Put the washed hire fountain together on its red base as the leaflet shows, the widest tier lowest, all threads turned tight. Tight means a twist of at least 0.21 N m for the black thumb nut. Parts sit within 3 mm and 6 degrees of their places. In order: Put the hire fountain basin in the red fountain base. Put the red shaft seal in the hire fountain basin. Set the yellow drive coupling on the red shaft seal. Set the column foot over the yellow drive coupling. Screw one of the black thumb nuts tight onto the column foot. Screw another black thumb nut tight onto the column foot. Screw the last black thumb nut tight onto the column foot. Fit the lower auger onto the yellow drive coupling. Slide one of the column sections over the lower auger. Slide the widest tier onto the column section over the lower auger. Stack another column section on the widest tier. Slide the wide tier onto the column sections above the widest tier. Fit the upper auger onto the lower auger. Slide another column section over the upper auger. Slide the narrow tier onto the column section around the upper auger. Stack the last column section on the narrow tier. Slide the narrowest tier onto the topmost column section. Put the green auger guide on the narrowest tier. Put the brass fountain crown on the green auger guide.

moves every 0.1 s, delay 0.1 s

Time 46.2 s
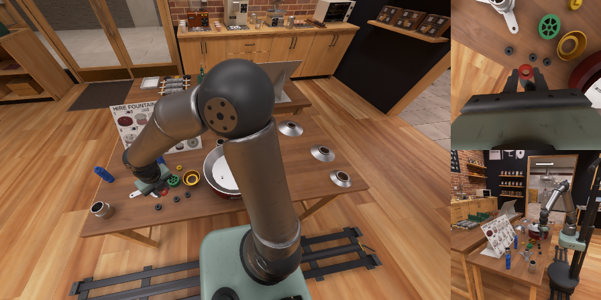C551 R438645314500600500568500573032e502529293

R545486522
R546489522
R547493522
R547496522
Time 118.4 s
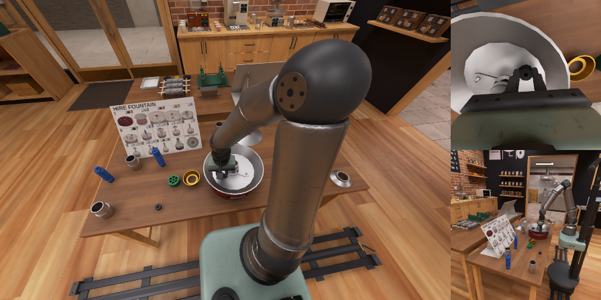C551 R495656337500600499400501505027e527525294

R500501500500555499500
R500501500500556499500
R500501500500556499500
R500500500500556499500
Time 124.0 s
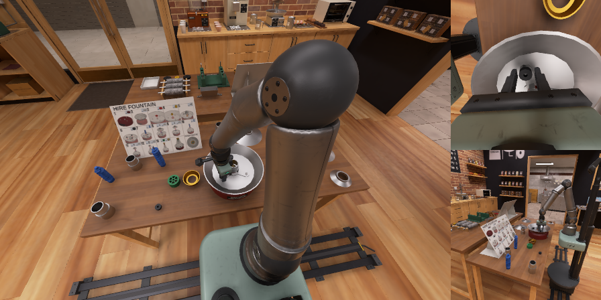C551 R495656337501600499452501588037e522524292

R500500500500450501500
R500500500500468500500
R500500500500489500500
hold
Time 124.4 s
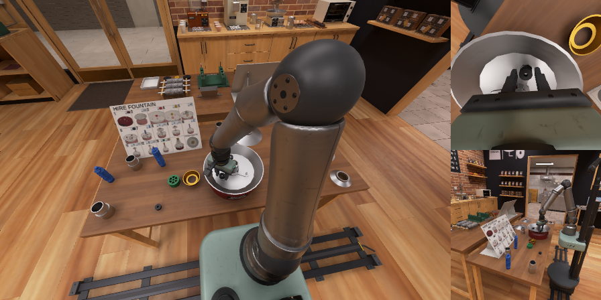C551 R495656337501600499411502546037e525525294

hold
R500500500500500500464
hold
hold
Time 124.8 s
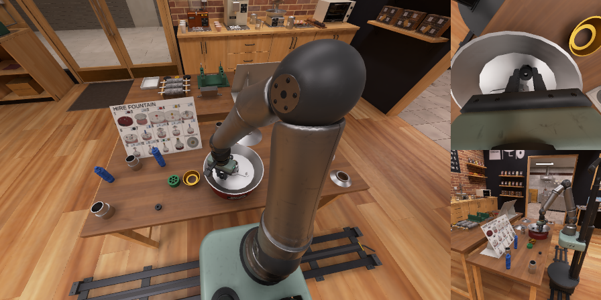C551 R495656336501600499411501546026e525525294

hold
R500500501500504500500
R500500501500523500500
R500500500501544500500
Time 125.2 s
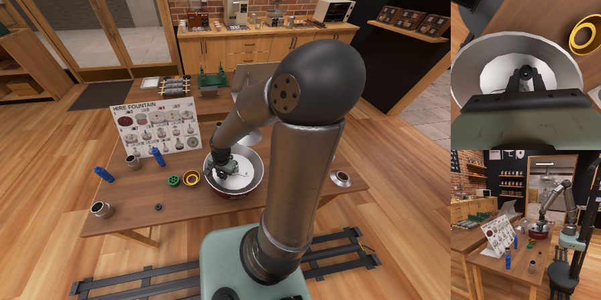C551 R495656337501600499414501552025e525525294

R500500500501553499500
R500500501500555499500
R500500501500555499500
R500500501501555499500
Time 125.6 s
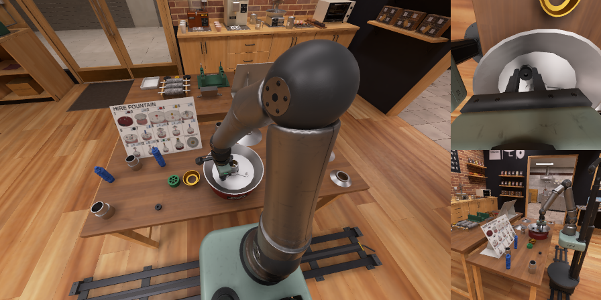C551 R495656337500600499476501597025e523524292

R500500501500555499500
R500500501500555499500
R500500501500554499500
R500500501500554499500
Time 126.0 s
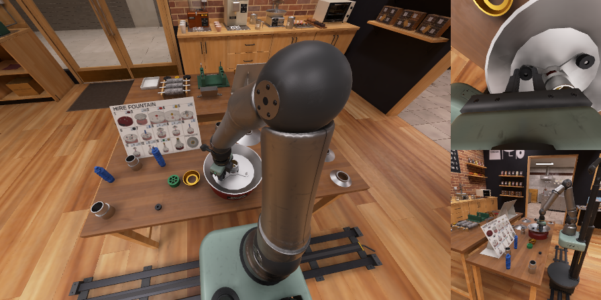C551 R495656336500600499556501583025e520524291

R500500501501555499500
R500500501501555499500
R500500501500555499500
R500500501500554498500
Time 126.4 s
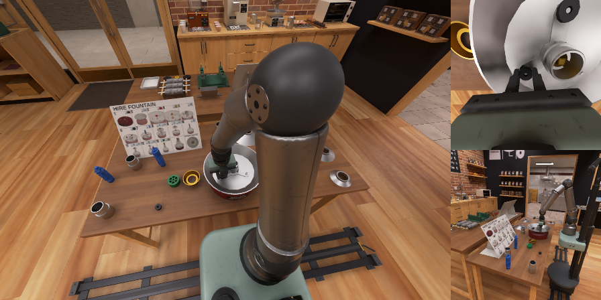C551 R495656336500600499599500515025e517524289

R500499501501554498500
R500499501501555498500
R500499501501555499500
R500499501500555499500e489501495
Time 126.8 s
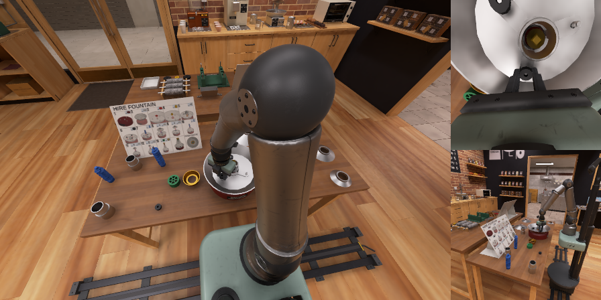C551 R495656336500600499578499437025e515524288

R500499501500555498500
R500499501500554498500
R500499501500554499500
R500499501500555499500
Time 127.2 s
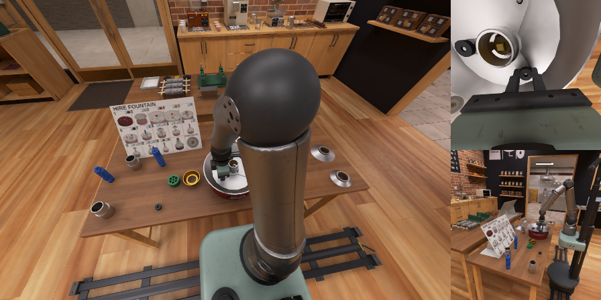C551 R495656336500600499507499400025e511525286

R500499501500555498500
R500499501500551498500
R500499501500532499500
hold
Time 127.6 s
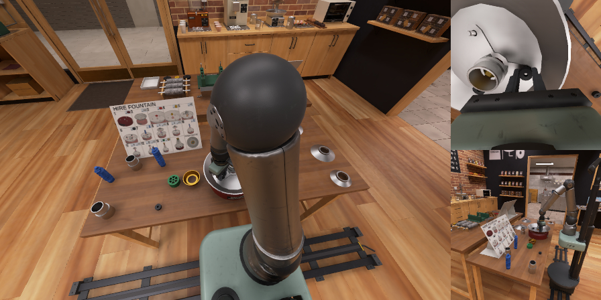C551 R495656336500600499436499423025e507525285

hold
hold
R500499501500500500511
hold
hold
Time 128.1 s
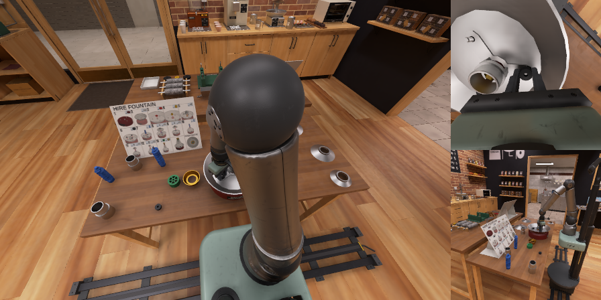C551 R495656337500600499432499426030e506525285

R500500499500499499500
R500500499500486499500
R500500499500464500500
R501500500500449501500
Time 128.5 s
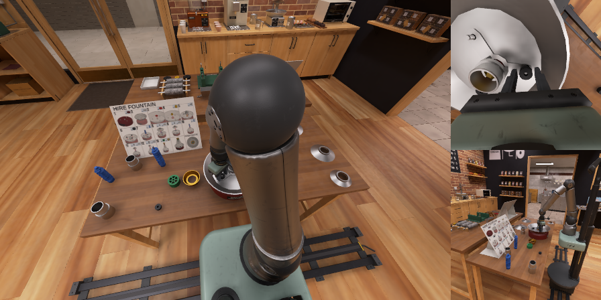C551 R495656337501600499439500421036e507525284

R500500500499445501500
R500500500499444500500
R500500500500443500500
R500500500499443501500
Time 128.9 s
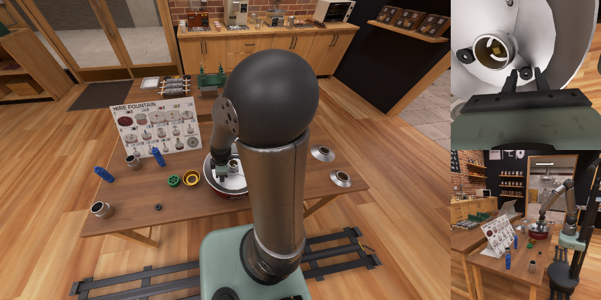C551 R495656337501600499514499401036e511525286

R500500500499444501500
R500500500499444501500
R500500500499443500500
R500500501500444500500
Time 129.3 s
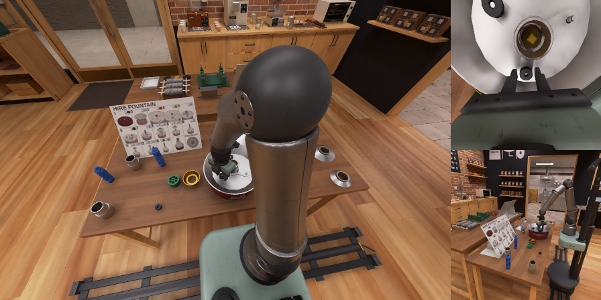C551 R495656337501600499584499446036e514524288

R500500500500444501500
R500500499499443501500
R500500500499443500500
R500500500500444500500
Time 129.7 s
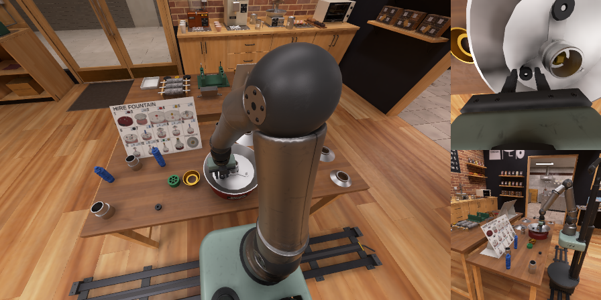C551 R495656337501600499596500529036e517524289

R500500500499444501500
R500500500499444501500
R500500500500444500500
R500500500500443500500
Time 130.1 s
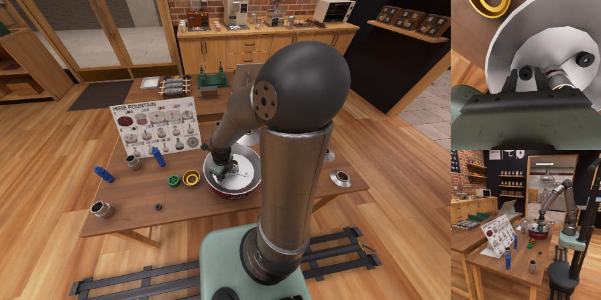C551 R495656337501600499541501591036e520524291

R500500500499443501500
R500500500499444501500
R500500500500444500500
R500500500500457500500
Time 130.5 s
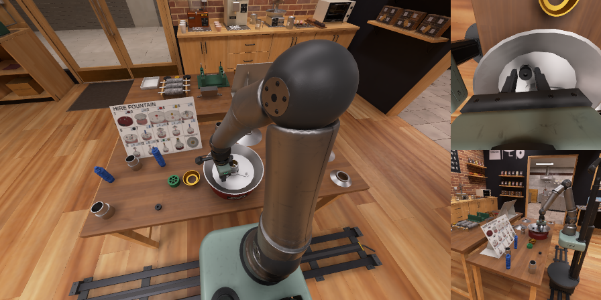C551 R495656337501600499458501591036e523524292

R500500500500479500500
R500500500500494500464
hold
R500500501500501501500
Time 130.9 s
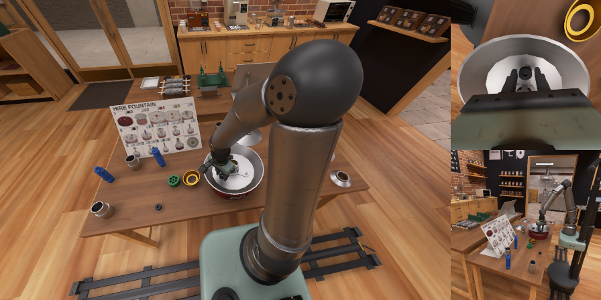C551 R495656336501600499425502567026e524524293

hold
R500500501500513500500
R500500501500536500500
R500500501501552500500
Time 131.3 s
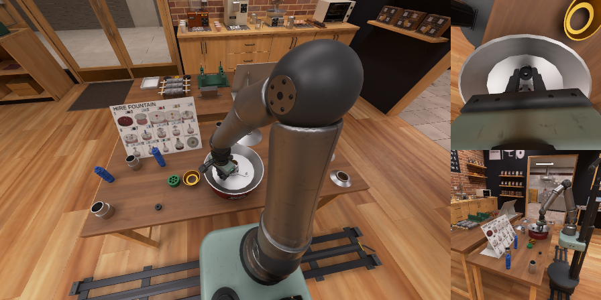C551 R495656336501600499431502572025e524524293

R500500501501557499500
R500500501501557499500
R500500501501557499500
R500500501501557499500
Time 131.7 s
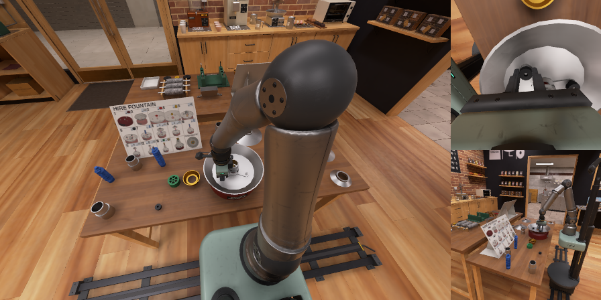C551 R495656336501600499505501600025e521524291

R500500501501557499500
R500500501501557499500
R500500501501557499500
R500500501501557499500
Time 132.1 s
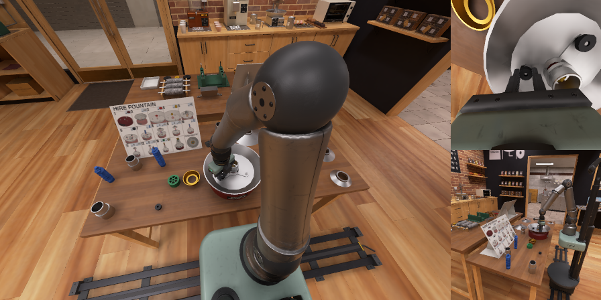C551 R495656336500600499579501562025e519524290

R500500501501557499500
R500500501501557498500
R500500501501557498500
R500500501501557499500
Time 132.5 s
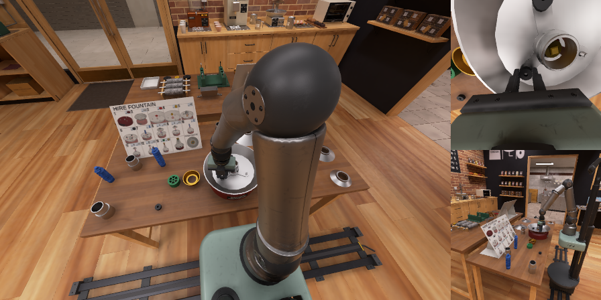C551 R495656336500600499598500481025e516524289

R500500501500557499500
R500500501500557498500
R500500501500557498500e488501494
R500499501500557498500
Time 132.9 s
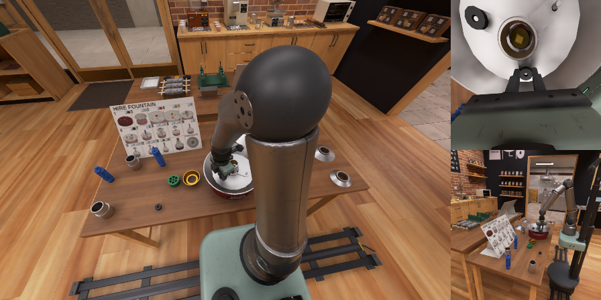C551 R495656336500600499550499414025e513524287

R500499501500557498500
R500499501500557499500
R500499501501557499500
R500499501501544499500
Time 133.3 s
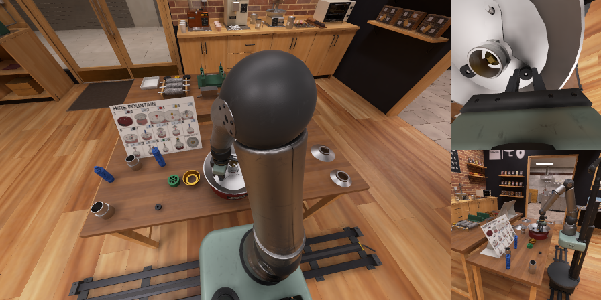C551 R495656336500600499468499405025e509525285

R500499501500522499500
hold
hold
R500499501500499499511
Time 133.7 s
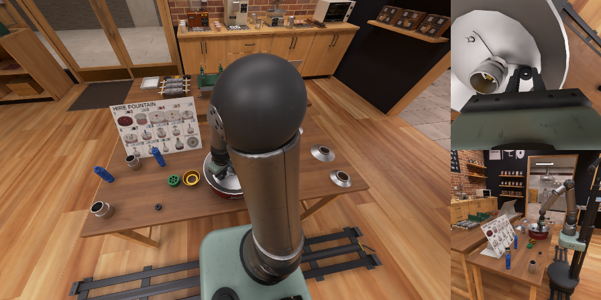C551 R495656336500600499432499426025e507525285

hold
hold
R500500499500500500500
R500501499500496500500
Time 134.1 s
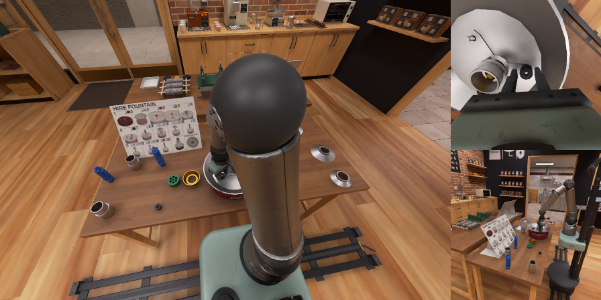C551 R495656337501600499433500426036e507525284

R500501500500476500500
R500500500500455500500
R501499500500445501500
R500500500499443501500
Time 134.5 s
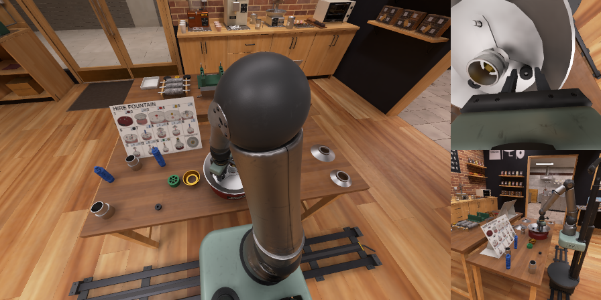C551 R495656337501600499462500407036e508525285

R500500500499444500500
R500500500499444500500
R500500500499444501500
R500500500500444501500
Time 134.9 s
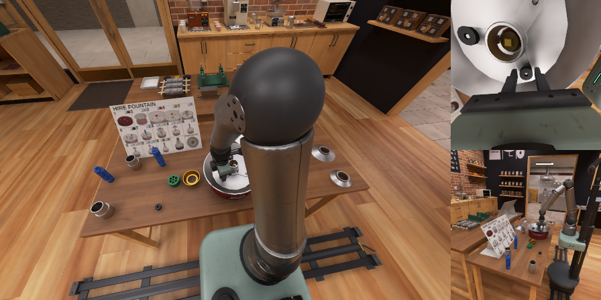C551 R495656337501600499545498411036e512524287

R500500500500443501500
R500500500499443500500
R500500500499444500500
R500500500499444501500
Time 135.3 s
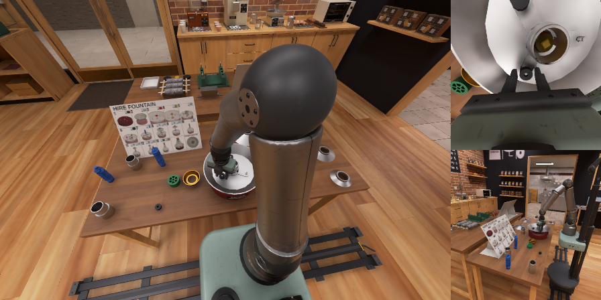C551 R495656337501600499597499476036e515524288

R500500500499444501500
R500500500500444501500
R500500500500443500500
R500500500500443500500
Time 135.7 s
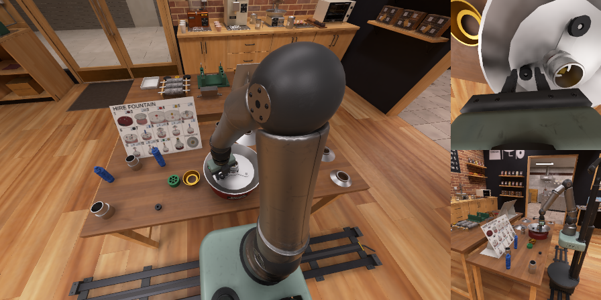C551 R495656337501600499582500557036e518524290

R500500500499444501500
R501500500499444501500
R500500500500444500500
R500500500500444500500
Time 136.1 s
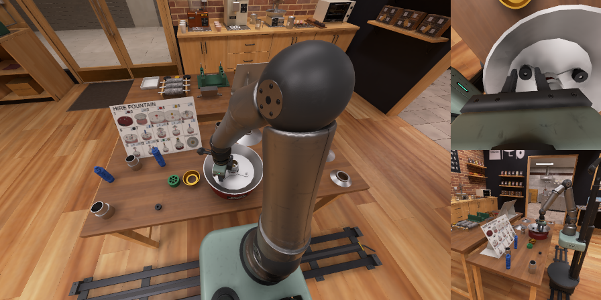C551 R495656337501600499510501599036e521524291

R500500500499443501500
R500500500499447501500
R500500500500467500500
R500500500500489500464
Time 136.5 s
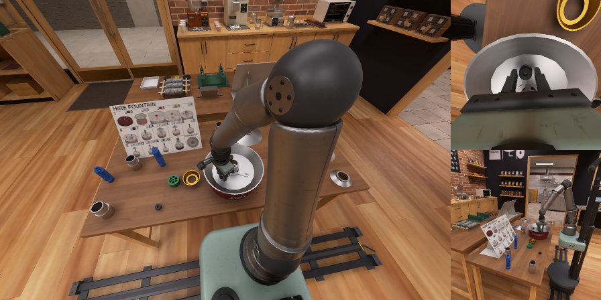C551 R495656337501600499433501574036e524524293

hold
R500500500
hold
R500500500501504500500
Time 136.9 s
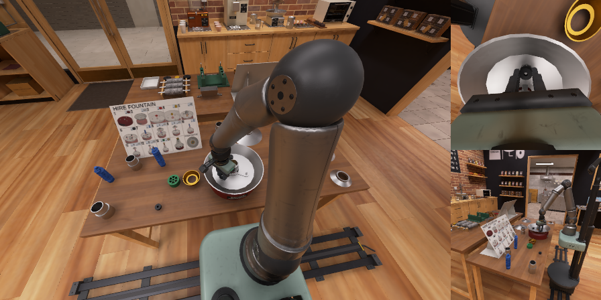C551 R495656337501600499426502567025e524524293

R500500500501524500500
R500500500500545500500
R499500500501555499500
R499500500501556499500
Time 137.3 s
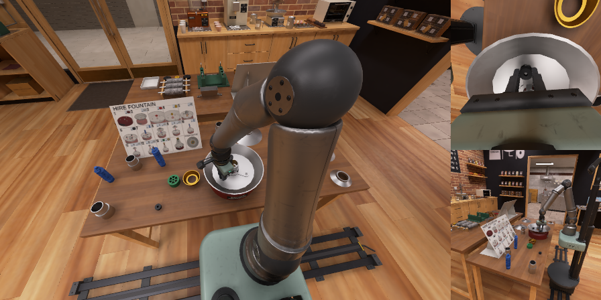C551 R495656337501600499454501589025e523524292

R499500501500556499500
R499500501500557499500
R499500501501557499500
R499500501501557499500
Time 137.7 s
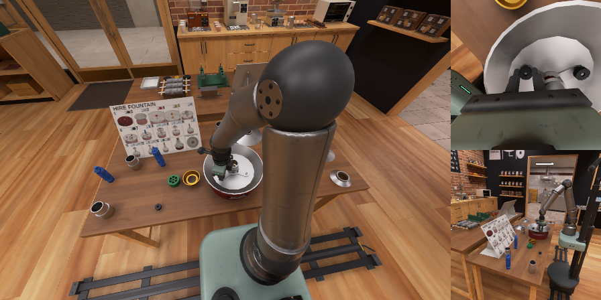C551 R495656336501600499536501593025e520524291

R499500501501556499500
R500500501501556499500
R500500501501557499500
R500500501501557499500
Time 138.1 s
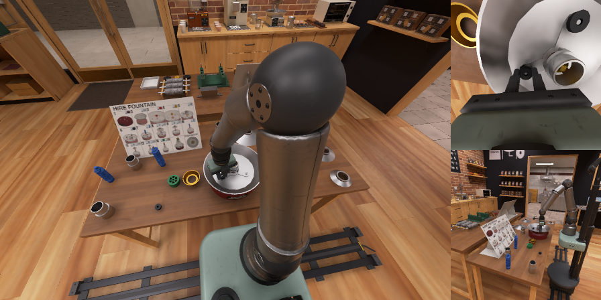C551 R495656336500600498594500534025e518524290

R500500501501557498500
R500499501501556498500
R500499501501556498500e488500495
R500499501501557498500
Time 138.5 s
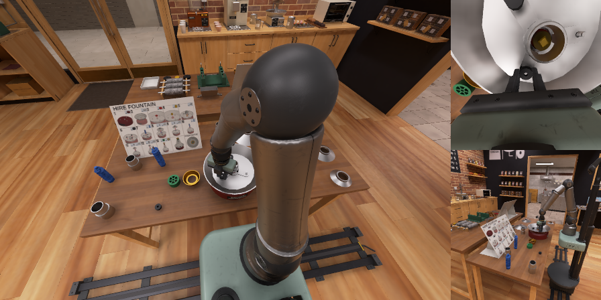C551 R495656336500600499587499451025e515524288

R500499501500557498500
R500499501500556499500
R500499501500556499500
R500499501500557498500
